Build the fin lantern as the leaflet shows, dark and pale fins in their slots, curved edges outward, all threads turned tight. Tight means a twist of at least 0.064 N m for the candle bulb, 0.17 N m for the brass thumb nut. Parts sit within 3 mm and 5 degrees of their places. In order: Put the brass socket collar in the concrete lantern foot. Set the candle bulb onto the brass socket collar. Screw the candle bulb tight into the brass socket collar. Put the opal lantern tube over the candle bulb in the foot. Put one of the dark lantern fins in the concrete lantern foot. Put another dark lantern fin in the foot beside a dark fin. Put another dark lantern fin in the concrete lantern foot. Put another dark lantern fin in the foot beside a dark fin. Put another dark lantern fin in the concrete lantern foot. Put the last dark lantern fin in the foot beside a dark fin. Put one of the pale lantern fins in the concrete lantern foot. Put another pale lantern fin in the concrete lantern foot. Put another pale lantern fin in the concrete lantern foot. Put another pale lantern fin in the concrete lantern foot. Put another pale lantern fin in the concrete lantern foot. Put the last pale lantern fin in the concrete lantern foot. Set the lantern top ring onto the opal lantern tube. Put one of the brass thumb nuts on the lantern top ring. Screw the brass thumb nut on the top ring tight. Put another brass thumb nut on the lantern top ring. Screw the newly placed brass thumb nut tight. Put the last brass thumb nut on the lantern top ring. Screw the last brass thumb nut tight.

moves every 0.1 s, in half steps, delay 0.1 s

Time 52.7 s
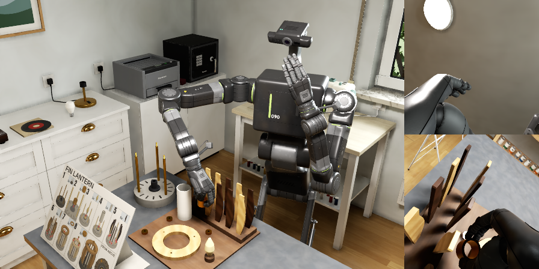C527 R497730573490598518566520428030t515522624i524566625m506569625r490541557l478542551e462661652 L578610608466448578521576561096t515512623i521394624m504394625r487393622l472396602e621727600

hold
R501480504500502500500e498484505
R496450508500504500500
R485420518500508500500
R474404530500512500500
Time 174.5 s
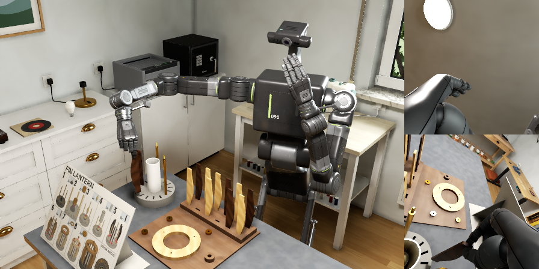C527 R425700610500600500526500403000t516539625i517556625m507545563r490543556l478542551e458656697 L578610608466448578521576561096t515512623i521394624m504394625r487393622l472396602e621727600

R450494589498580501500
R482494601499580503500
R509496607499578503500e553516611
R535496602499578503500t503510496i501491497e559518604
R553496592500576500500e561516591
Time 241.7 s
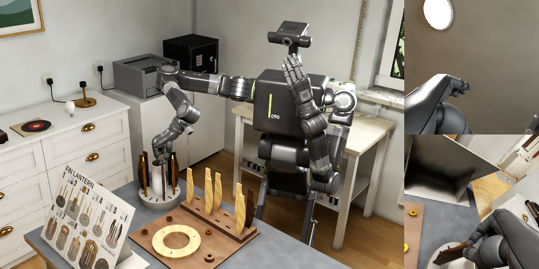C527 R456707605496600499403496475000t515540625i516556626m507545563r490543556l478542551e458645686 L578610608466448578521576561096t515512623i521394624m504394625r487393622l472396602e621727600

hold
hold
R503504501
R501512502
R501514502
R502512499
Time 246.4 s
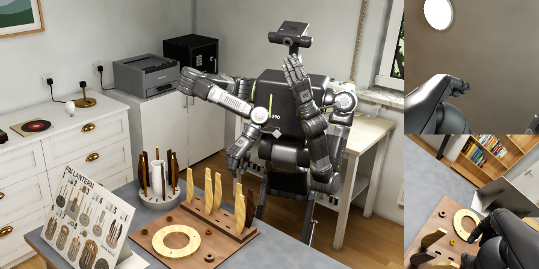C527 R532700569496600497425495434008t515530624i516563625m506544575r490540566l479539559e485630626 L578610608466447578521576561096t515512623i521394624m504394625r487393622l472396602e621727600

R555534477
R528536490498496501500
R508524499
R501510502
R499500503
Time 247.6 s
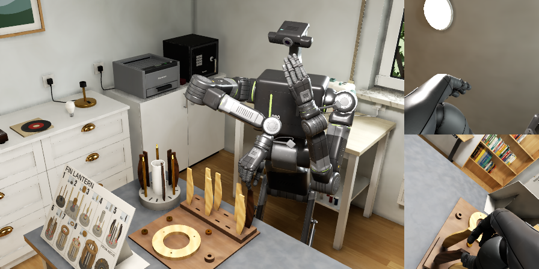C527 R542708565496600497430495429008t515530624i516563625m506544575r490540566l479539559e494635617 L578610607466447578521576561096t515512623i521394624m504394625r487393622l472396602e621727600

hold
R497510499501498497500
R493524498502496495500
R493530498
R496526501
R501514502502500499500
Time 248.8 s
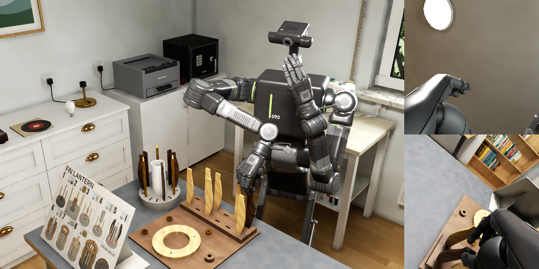C527 R541714564499600499431498428005t515532624i515562625m506544575r490540566l479539559e492639616 L578610607466447578521576561096t515512623i521394624m504394625r487393622l472396602e621727600

Rt500504500i500496500
Rt500504500
Rt500504500i500496500
Rt500504500i500496500
Rt500501500i500499500
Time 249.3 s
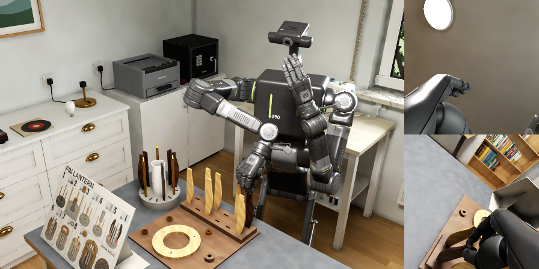C527 R541714564499600499431498428000t515538625i516557626m506544574r490540566l479539559e492639616 L578610607466447578521576561096t515512623i521394624m504394625r487393622l472396602e621727600

Rt501505498i501495498m500500498r500500499l500500499
Rt501509496i502491496m500500497r500500497l501500497
Rt501510496
R501496502t501510497m500500497r500500497
R501480504i501491497m500500497r500500497l500500498
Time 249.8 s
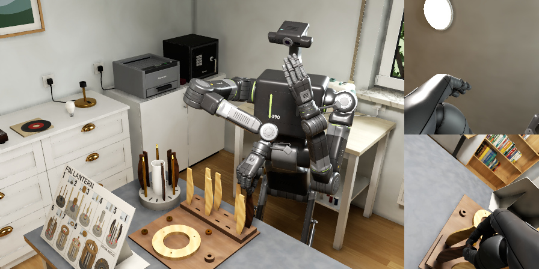C527 R541714564499600499431498428000t515539624i517556625m506544572r490540563l479540557e492639616 L578610607466447578521576561096t515512623i521394624m504394625r487393622l472396602e621727600

R501464504m500500497l500500498
R501458502m500500497r500500497l500500498
R503462501m500500497r500500497l500501498
R503476501
Rm500500497r500501498l500501498
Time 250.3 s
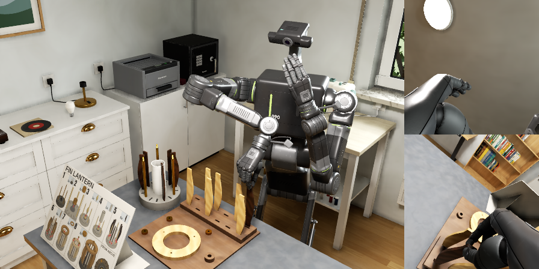C527 R541706564499600498431498428000t515539624i516556625m506544567r490540559l479540554e492634618 L578610608466447578521576561096t515512623i521394624m504394625r487393622l472396602e621727600

hold
R501498502
Rm500501497r499501499l500501498
R488492496
R465482485
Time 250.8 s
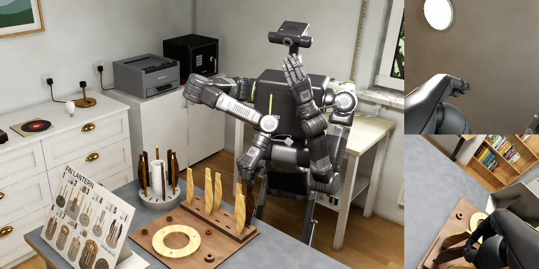C527 R540706564499600499431498428000t515539624i516556625m506545564r490541557l478541551e492634619 L578610607466447578521576561096t515512623i521394624m504394625r487393622l472396602e621727600

R440476493r500501499
R421476523
R411478524e440488565
R411480486e457494548
R408482466500508500500
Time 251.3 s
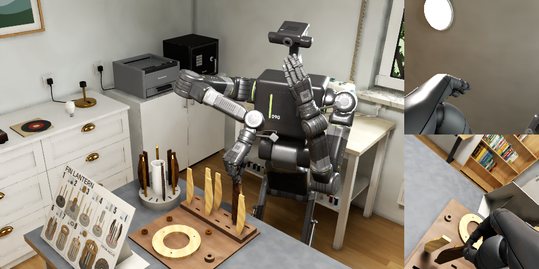C527 R525702565499600499431498428000t515539624i516556625m506545563r490542556l478542551e481632629 L578610607466447578521576561096t515512623i521394624m504394625r487393622l472396602e621727600

R403486483500522500500
R400492516501532502500
R400494541499538503500
R400496553499540503500
R401496555498540501500
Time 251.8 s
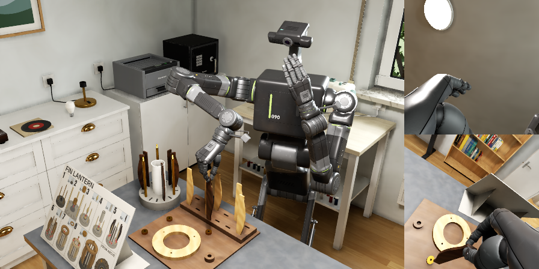C527 R497699565498600499416498446000t515539624i516556625m506545563r490542556l478542551e471634642 L578610607466447578521576561096t515512623i521394624m504394625r487393622l472396602e621727600

R400498553500540500500
R402498553501540502500e476502553
R402498553501542502500
R402496553501542502500
R402496553501542502500
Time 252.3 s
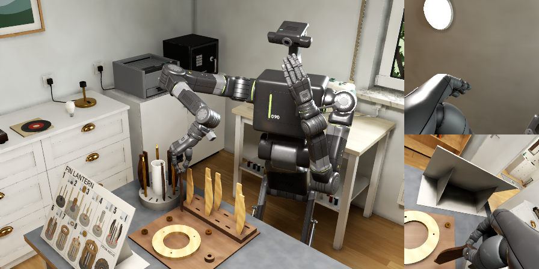C527 R474699578498600499403498475000t515539624i516556625m506545563r490542556l478542551e465635654 L578610608466448578521576561096t515512623i521394624m504394625r487393622l472396602e621727600

R402496553501540502500
R412498558500536500500
R435500565500528500500
R463504570501518502500
R489506572501508502500
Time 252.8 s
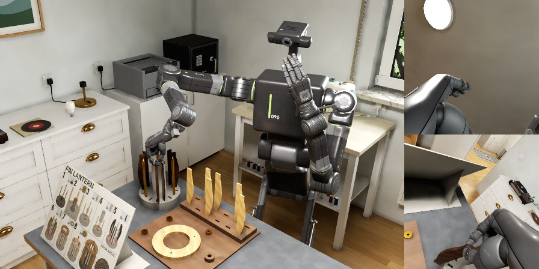C527 R450699592498600500400498507000t515539624i516556625m506545563r490542556l478542551e460639667 L578610608466448578521576561096t515512623i521394624m504394625r487393622l472396602e621727600

R502512561
R504524537
R505524515e499504509
R503514503
hold
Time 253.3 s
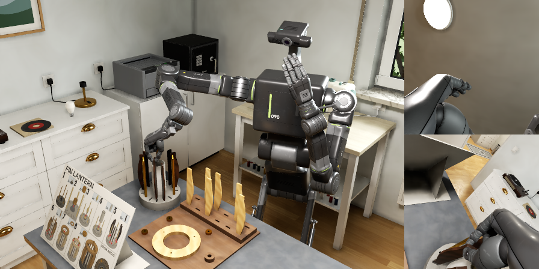C527 R449704604497600500401497511000t515539624i516556625m506545563r490542556l478542551e458643677 L578610608466448578521576561096t515512623i521394624m504394625r487393622l472396602e621727600

hold
hold
hold
hold
R504496499
hold
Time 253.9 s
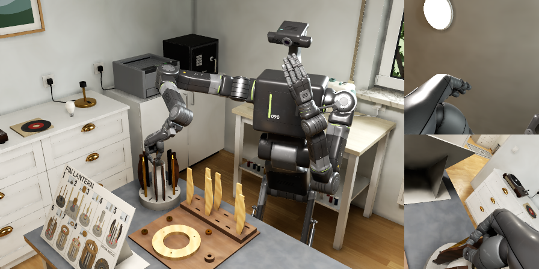C527 R449705604497600500401497511000t515539624i516556625m506545563r490542556l478542551e458642677 L578610608466448578521576561096t515512623i521394624m504394625r487393622l472396602e621727600

hold
R504498501
hold
hold
R502500499
R502504499
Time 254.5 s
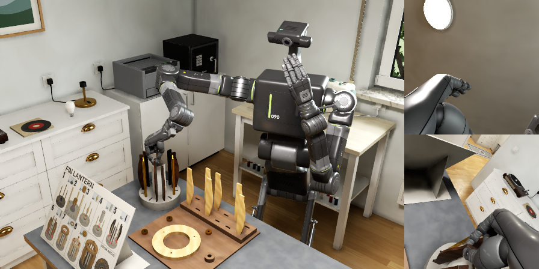C527 R449704604497600500401497511000t515539624i516556625m506545563r490542556l478542551e458642677 L578610608466448578521576561096t515512623i521394624m504394625r487393622l472396602e621727600

R502506499
R502506499
R502506499
R503506501
hold
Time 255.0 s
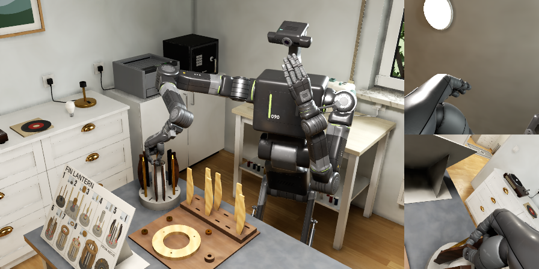C527 R449706604497600500401497511000t515539624i516556625m506545563r490542556l478542551e458643676 L578610608466448578521576561096t515512623i521394624m504394625r487393622l472396602e621727600

hold
hold
R502502499
R501508497
R502512499
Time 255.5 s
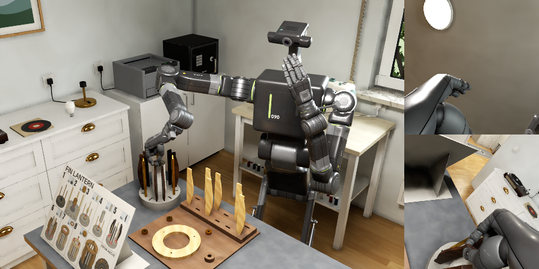C527 R449708604497600500401497511000t515539624i516556625m506545563r490542556l478542551e458643676 L578610608466448578521576561096t515512623i521394624m504394625r487393622l472396602e621727600

R502512499
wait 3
Rt501507498i501493498r500501500
Rt500502499i500498499r500501500
Rt500499500i500501500r500499500
Rt500499500i500501500r500499500
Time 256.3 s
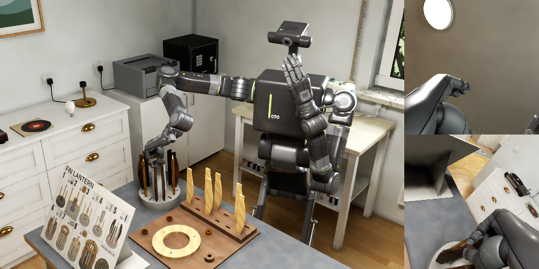C527 R449710603497600500401497511000t515539624i516556625m506545563r490543556l478542551e458644675 L578610608466448578521576561096t515512623i521394624m504394625r487393622l472396602e621727600

Rt500498500i500502500
Rt500498500i499502500
Rt500497500i499503500
Rt500497500m500500502r500499502l500499501
Rt500497500m500497504r500497503l501498505
Ri500501500m500500505r500499506l500499504
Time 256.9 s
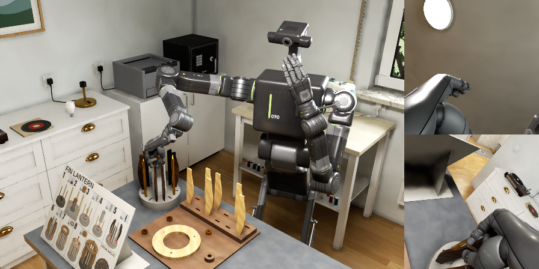C527 R449710603497600500401497511002t515535624i516560625m506545563r490542556l478542551e458644676 L578610608466448578521576561096t515512623i521394624m504394625r487393622l472396602e621727600

Rm500498506l501498504
Rm500500507r500500503l500499505
Rr500500502
Rm500501504r500500502
Rr500500502
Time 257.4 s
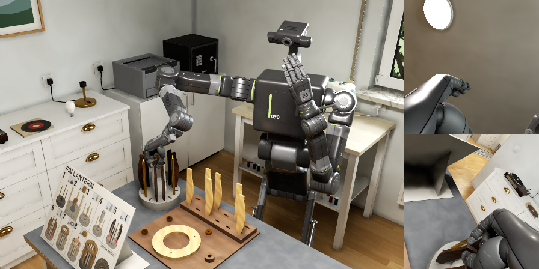C527 R449710603497600500401497511003t515533624i516561625m506543572r490540563l478539558e458644676 L578610608466448578521576561096t515512623i521394624m504394625r487393622l472396602e621727600

Rr500500502
Rr500500502
hold
R502482499
R502456499
R506434506500512500500t500499500
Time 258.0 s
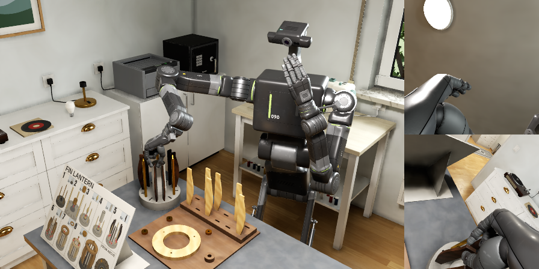C527 R449708603497600500401497511004t515533624i516561625m506544574r490540566l478539559e458644676 L578610608466448578521576561096t515512623i521394624m504394625r487393622l472396602e621727600

R517426519502530499500
R529442536501552497500i500501500
R540472550499576498500e505484479
R549496555499592498500t500499500e506486475
R557502554499598498500e510474473
